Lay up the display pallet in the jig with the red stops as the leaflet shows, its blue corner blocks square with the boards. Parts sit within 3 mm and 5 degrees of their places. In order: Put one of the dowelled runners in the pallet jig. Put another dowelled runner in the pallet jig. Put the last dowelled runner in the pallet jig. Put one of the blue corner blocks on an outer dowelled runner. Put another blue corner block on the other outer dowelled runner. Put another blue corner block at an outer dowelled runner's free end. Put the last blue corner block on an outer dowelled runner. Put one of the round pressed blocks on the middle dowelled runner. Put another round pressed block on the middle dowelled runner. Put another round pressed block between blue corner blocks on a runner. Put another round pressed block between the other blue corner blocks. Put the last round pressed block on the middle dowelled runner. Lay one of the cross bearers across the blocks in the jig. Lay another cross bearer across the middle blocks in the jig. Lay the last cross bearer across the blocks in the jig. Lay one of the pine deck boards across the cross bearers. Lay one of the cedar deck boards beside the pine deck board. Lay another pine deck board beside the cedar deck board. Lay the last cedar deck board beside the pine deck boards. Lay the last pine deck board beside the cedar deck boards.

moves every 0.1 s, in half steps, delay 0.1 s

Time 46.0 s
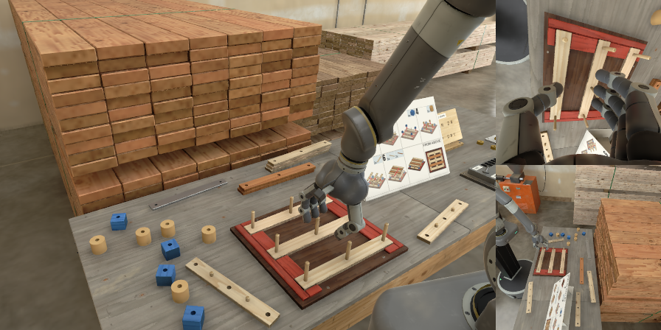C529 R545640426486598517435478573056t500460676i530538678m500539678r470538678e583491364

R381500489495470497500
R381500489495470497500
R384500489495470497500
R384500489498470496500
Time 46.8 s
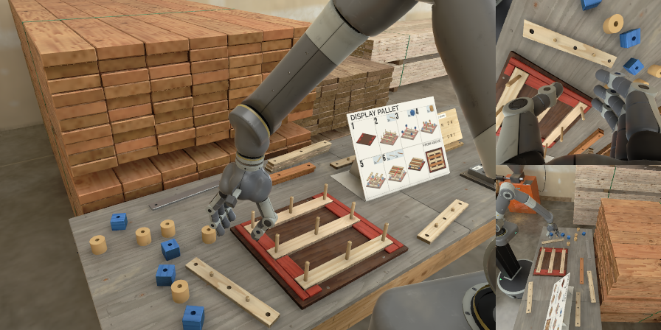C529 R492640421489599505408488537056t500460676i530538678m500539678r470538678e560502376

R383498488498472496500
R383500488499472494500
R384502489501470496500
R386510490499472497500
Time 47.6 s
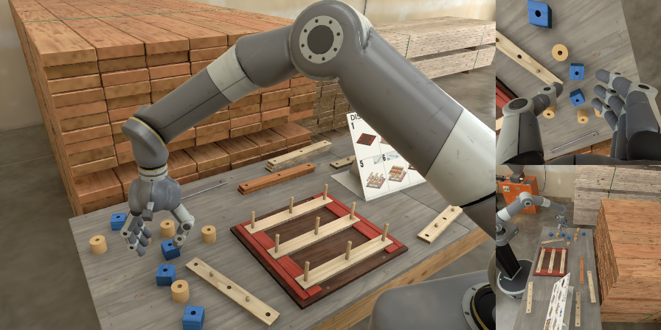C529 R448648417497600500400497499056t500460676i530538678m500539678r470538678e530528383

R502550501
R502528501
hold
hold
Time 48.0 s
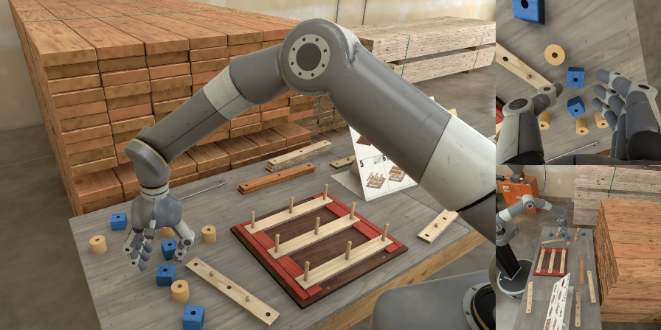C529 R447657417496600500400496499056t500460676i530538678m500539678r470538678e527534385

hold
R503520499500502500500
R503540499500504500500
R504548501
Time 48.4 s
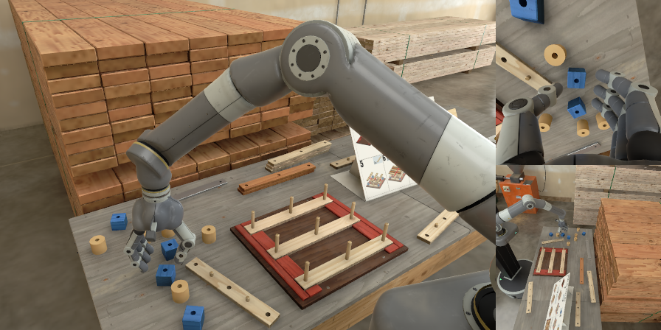C529 R448660417496600500400496500056t500460676i530538678m500539678r470538678e527535385

R503546499500502500500
R503540499
R500530500
R500514500
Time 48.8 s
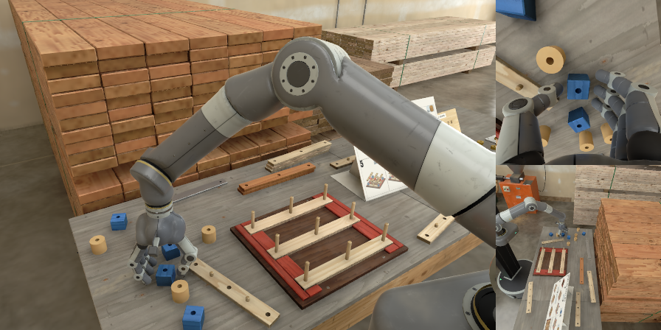C529 R448670417496600500400496501056t500460676i530538678m500539678r470538678e524541387

hold
hold
R502500501
hold
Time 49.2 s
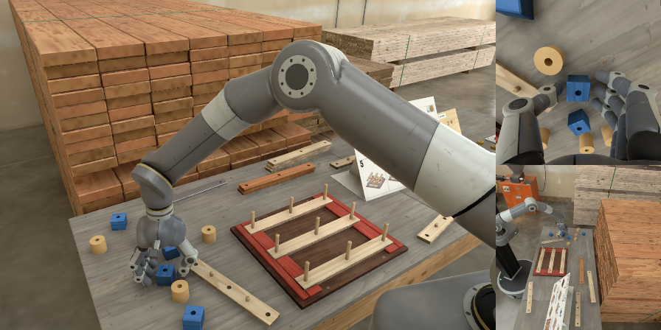C529 R448671417496600500400496501056t500460676i530538678m500539678r470538678e524542387

hold
Rt500508500i500491500m500491500r500492500
Rt500512500i500488500m500488500r500488500
Rt500512500i500488500m500488500r500488500
Rt500512500i500489500m500488500r500488500
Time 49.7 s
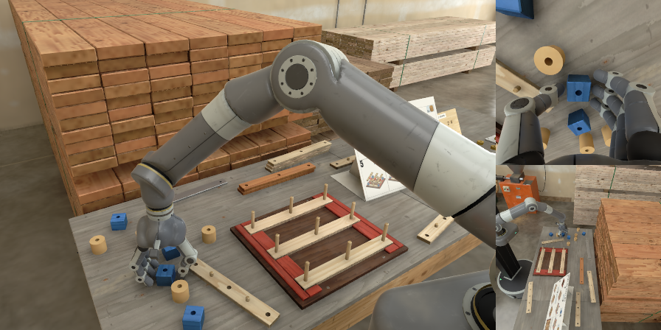C529 R448671417496600500400496501045t500465676i530532678m500533678r470533678e524542387

Rt500503499i500499499m500498499r500499499
Rt500510496i500497498m500494497r500498498
Rt500517493i500495497m500489495r500496497
Rt500518493i500493498m500487496r500494498
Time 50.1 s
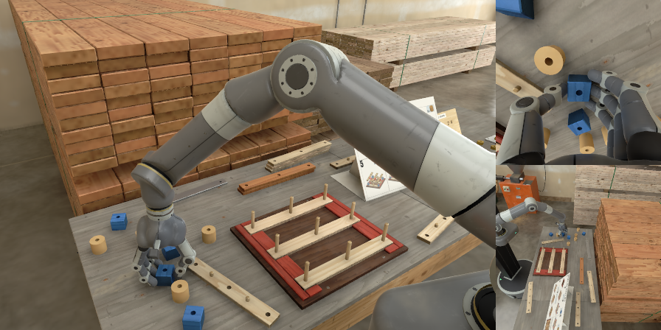C529 R448671417496600500400496501037t500470676i530524678m500530679r470524678e524542387

R500488500t500517494i500493499m500483496r500493499
R500468500t500515495m500480495
R503440499i500498500m500478494
R508416498500498500500t500515496m500476494r500498500
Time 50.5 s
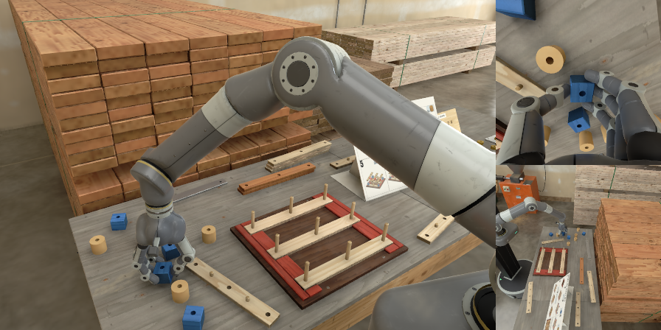C529 R448668417496600500400496501034t500476674i530518676m500533679r470518675e525540387

R526404498500496500500t500515495
R550404498498490499500
R577420497498486499500i500498500m500475493r500498500
R600450495500482500500
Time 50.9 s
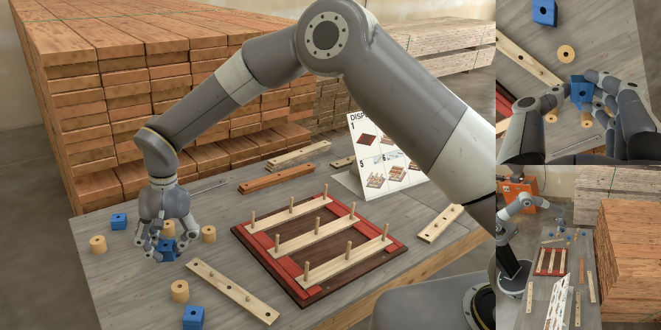C529 R454648416495600500400495497034t500476674i530518676m500533679r470516675e534525384

R613476494500478500500
R618492493498478499500
R618498493498478499500
R620500495498478499500
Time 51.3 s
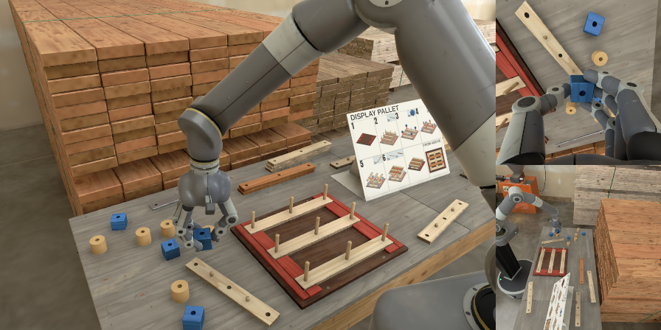C529 R478641415494600500402494482034t500476674i530517676m500533679r470515675e551510381

R620500495497478501500
R618500493497478501500t500516495i500500501
R618502493498478499500
R618502493498478499500
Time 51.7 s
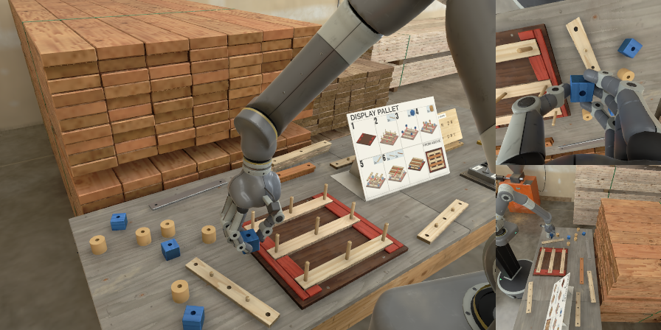C529 R505641414493600498407493465034t500476674i530517676m500533679r470515675e568501379

R610506495498480499500
R595514495498482499500t500514495
R573522496498486499500i500501500m500476493r500501500
R548528497500490500500
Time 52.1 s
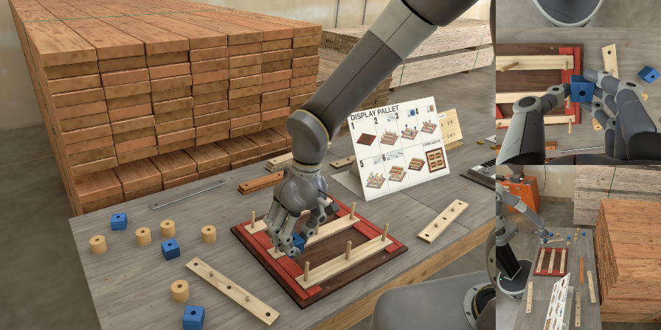C529 R529642412494600497414493450034t500476675i530517677m500533679r470515675e581496375

R527524499t500513496
R510512500m500475492
R502502501498500499500
Rt500513495
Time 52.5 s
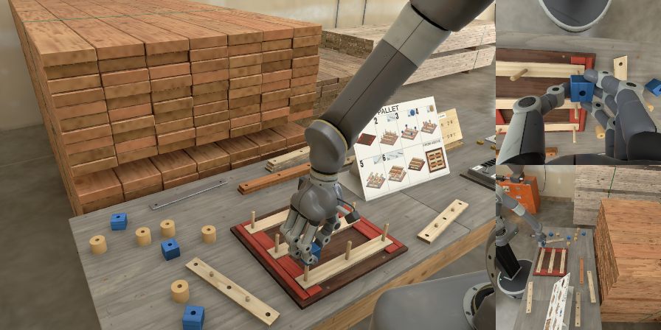C529 R536647412493600497416493446034t500476675i530518677m500533679r470515675e584497377

hold
R500502500
R500506500500502500500
R500508500
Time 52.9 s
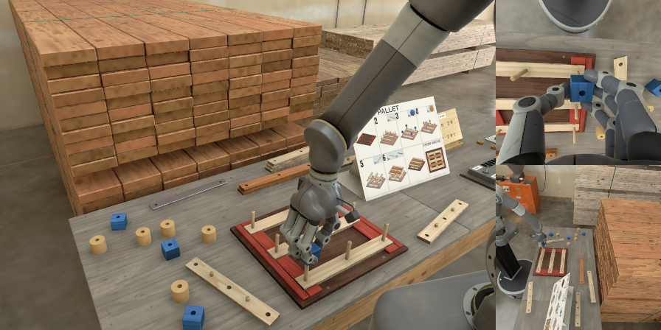C529 R536647412494600496416493446034t500476675i530518677m500533679r470515675e584498378

R500508500502502501500
R500508500
R501510498500502500500
R500510500
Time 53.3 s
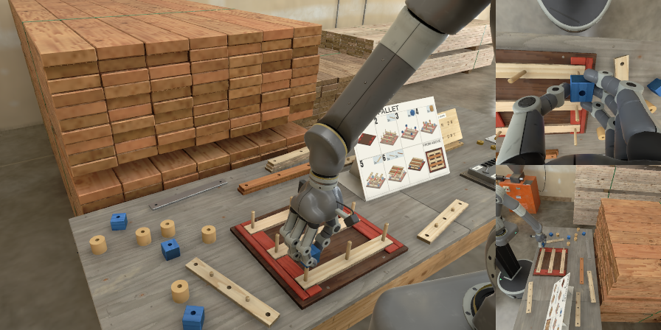C529 R536649412493600497415492448034t500476675i530518677m500533679r470515675e583498379

R500508500
R500508500
R500510500
R500508500
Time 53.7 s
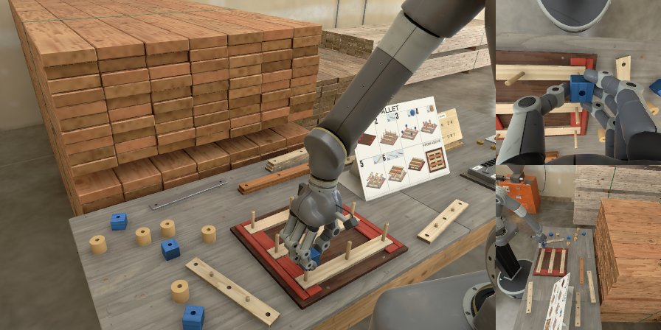C529 R536651412493600496415492448034t500476675i530518677m500533679r470515675e582499380

Ri500502501m500475492
hold
hold
hold
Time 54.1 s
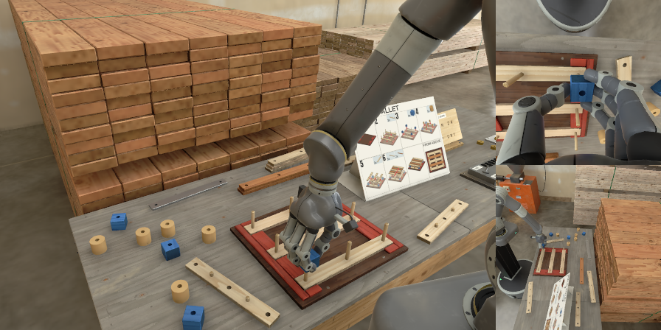C529 R536652412493600496415492448034t500476675i530518677m500533679r470515675e582500381

R500510500
R500522500
R500530500499498502500
R502532501
